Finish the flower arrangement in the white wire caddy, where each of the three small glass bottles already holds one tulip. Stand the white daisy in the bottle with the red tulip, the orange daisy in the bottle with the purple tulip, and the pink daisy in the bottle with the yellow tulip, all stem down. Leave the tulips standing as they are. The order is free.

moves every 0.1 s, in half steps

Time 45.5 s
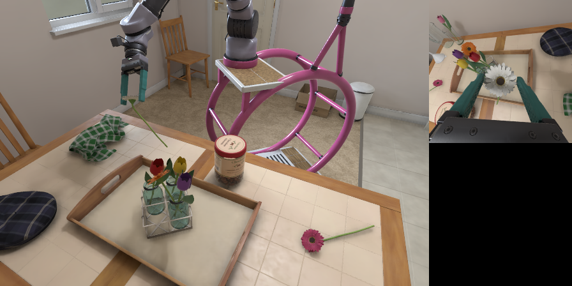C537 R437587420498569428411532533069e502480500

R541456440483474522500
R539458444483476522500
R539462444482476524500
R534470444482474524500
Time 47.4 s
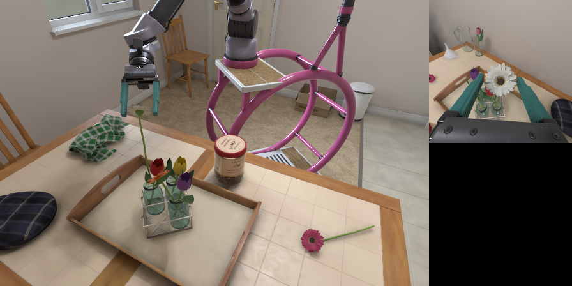C537 R452578386508548413400499490069e506488491

hold
hold
R501506503
R501516503501500503500
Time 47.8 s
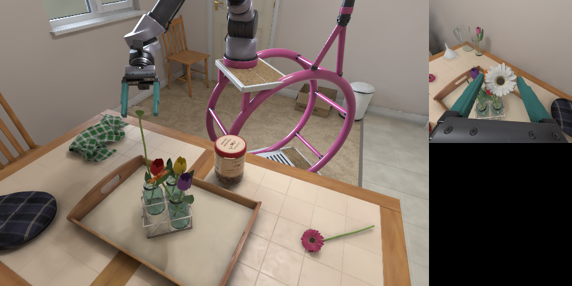C537 R452579386508548413400499490069e506488490

R502526501
R504532500
R505538503
R509544505
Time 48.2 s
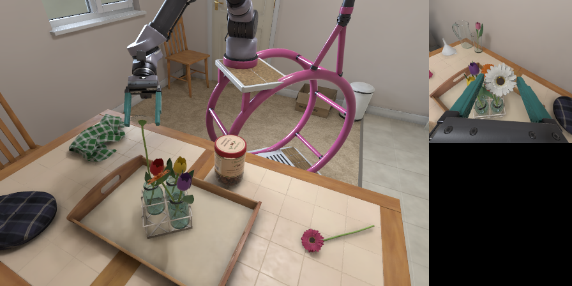C537 R452587386508549413400498490069e505491488

R509552505
R509558505
R505562503
R502560501
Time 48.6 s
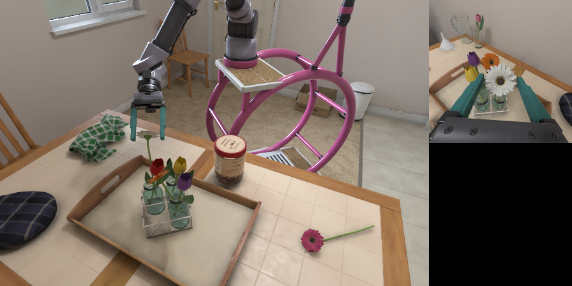C537 R454600387508549413400498490069e502498484

R498554499
R500548500
R500534500e495528484
R499520502
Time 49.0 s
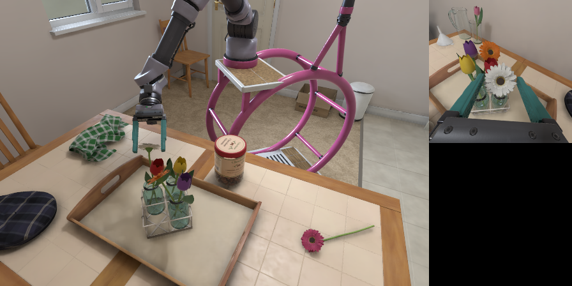C537 R453610386508549413400498490069e500505480

hold
hold
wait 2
R502498501500500500512
hold
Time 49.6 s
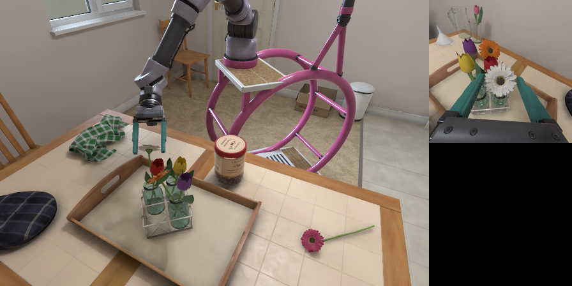C537 R453611386508549413400498490069e500506479

hold
hold
hold
hold
